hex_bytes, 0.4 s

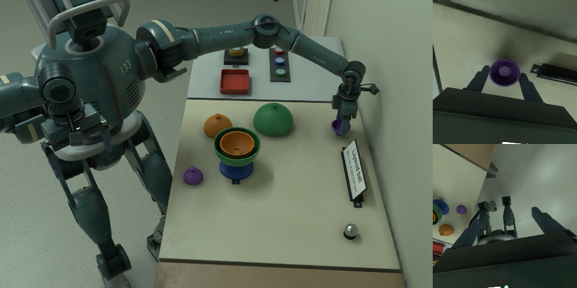R -309 701 666, 0 100 0, -80 0 -61, 110. L 406 993 1089, 1 100 1, -5 1 -100, 65. Base. Camera 1039, -1 70 71, 100 2 0

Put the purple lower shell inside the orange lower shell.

8008008008008008000007E880E78D8008008007BB800800800
